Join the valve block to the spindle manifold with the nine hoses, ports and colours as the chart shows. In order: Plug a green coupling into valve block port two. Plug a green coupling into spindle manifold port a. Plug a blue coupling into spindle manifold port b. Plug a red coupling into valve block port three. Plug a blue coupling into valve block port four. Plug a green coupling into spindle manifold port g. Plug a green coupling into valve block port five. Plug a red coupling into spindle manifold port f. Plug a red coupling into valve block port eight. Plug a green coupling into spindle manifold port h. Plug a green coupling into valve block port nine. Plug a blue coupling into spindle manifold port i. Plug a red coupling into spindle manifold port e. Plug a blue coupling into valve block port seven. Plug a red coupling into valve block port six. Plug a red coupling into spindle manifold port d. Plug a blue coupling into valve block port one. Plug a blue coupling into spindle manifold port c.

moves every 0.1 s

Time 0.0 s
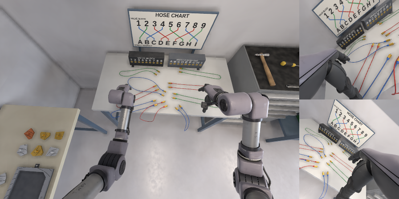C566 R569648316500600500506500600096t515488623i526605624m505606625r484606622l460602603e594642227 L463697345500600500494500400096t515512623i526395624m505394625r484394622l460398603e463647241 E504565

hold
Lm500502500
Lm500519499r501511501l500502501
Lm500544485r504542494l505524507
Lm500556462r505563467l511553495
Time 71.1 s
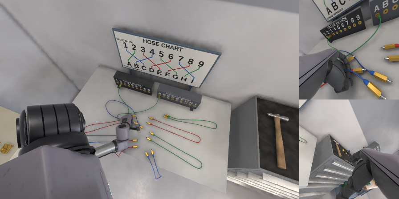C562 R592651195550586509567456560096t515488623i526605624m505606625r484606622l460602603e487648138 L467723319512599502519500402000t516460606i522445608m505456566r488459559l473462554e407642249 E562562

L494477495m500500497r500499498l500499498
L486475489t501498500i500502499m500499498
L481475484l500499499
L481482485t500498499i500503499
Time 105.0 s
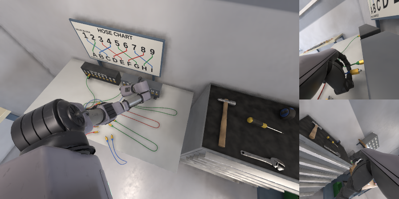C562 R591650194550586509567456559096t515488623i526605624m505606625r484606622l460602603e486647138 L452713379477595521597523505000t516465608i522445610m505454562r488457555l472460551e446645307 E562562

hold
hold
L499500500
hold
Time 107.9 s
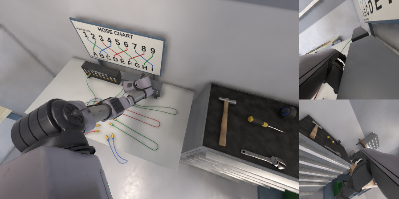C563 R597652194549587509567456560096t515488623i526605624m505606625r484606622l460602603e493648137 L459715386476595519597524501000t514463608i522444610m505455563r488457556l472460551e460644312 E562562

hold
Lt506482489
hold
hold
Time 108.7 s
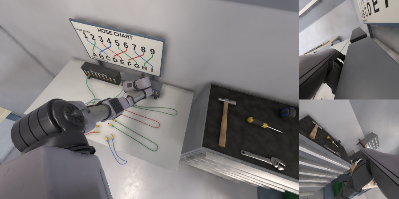C562 R591650194549586509567456559096t515488623i526605624m505606625r484606622l460602603e486646138 L455713388477595521597524499000t508462608i522444610m505455563r488457556l472460551e454642312 E562562

L501502494
L500503492
hold
hold
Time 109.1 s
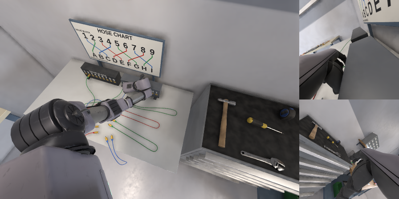C562 R591650194550586509567455559096t515488623i526605624m505606625r484606622l460602603e486647137 L455713386478595521597523499000t512463608i522444610m505455563r488457556l472460551e452643310 E562562

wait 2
L500502497499500500500t503490495i499511494
L500502498t500499500i500501500
L500502499t500501500i500499500
hold
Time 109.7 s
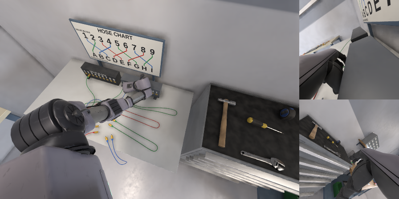C562 R591650194550586509567456559096t515488623i526605624m505606625r484606622l460602603e486647138 L455713386478595520597523499000t511464609i522444610m505455563r488457556l472460551e453643311 E562562

Lt500502500i500499500
Li500499500
Lt501506500i501495500
Lt503505500i501494499m500501505r500502505l500501504
Lt503503500m500502507r500501505l501502505
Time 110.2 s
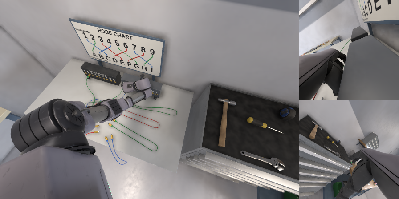C562 R591650194550586509567456559096t515488623i526605624m505606625r484606622l460602603e486647138 L455714386478595520597523498006t512469608i522439610m505456564r488458557l472460552e453643311 E562562

Lt503500500i500499500m500501509r500501505l501502506
L501498499i500501500r500501505l500501505
L501497499m500499504r500501505
L500494497i500501500
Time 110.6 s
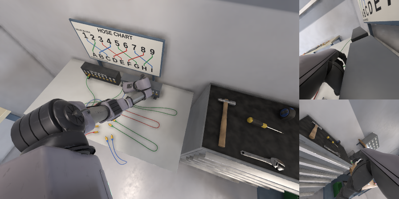C562 R591650194550586509567456559096t515488623i526605624m505606625r484606622l460602603e486647138 L455713386478595520597523498006t515469608i522438610m505457573r489460564l473462558e452643311 E562562

L500489494l500500501
L499483489500501500500t500504500i500496500
L497480483499503500500
L494480478498507499500
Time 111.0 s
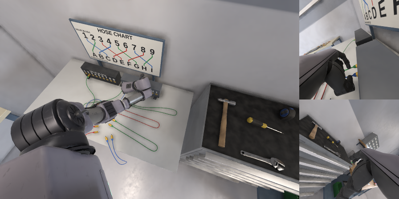C562 R591650194550586509567456559096t515488623i526605624m505606625r484606622l460602603e486647137 L455707382478595521597523497010t515471608i522435610m505456574r489460566l473462559e444645308 E562562

L493484475497513498500i500499500
L493489474497518498500
L494496476496521498500
L496499481496520498500
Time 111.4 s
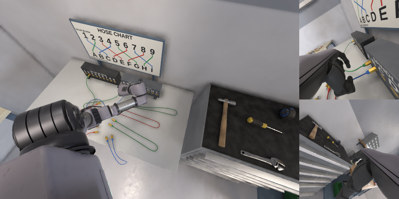C562 R591650194549586509567456559096t515488623i526605624m505606625r484606622l460602603e486647137 L453702372486597521594520473012t515473608i523434610m505456574r489460566l473462559e426646299 E562562

L497500488497515498500
L499500494498509498500
L500500498499504499500
hold
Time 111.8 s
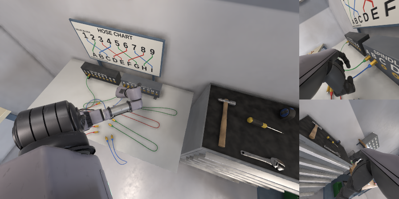C562 R591650194550586509567456559096t515488623i526605624m505606625r484606622l460602603e486647138 L452702368491598519590517459012t515473608i523434610m505456574r489460566l473462559e418644296 E562562

hold
B498503500
B491510500
B482519501
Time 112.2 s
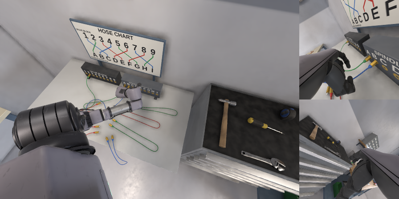C562 R589649196550586508567455559096t515488623i526605624m505606625r484606622l460602603e484646139 L451701370491598519589516458012t515473608i523434610m505456574r489460566l473462559e417643298 E562562

B473529501
B466538501
B460545501
B458547501
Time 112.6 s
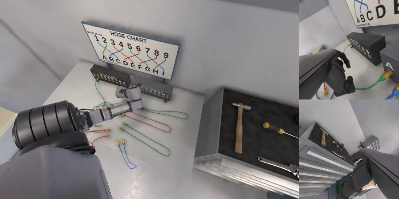C562 R586650197549586509567456559096t515488623i526605624m505606625r484606622l460602603e484646139 L448701371491598519589517459012t515473608i523434610m505456574r489460566l473462559e417644298 E562562

B457548501
B458546501
B461543501
B467536501
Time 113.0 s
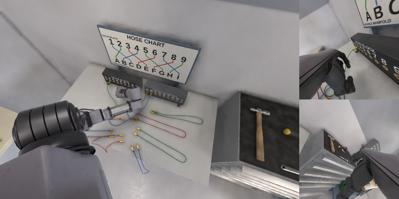C562 R589651198549586509567456560096t515488623i526605624m505606625r484606622l460602603e486647139 L449703371491598519590517459012t515473608i523434610m505456574r489460566l473462559e418645298 E562562

L503501499 B474529501
B483519501
B492509500
hold
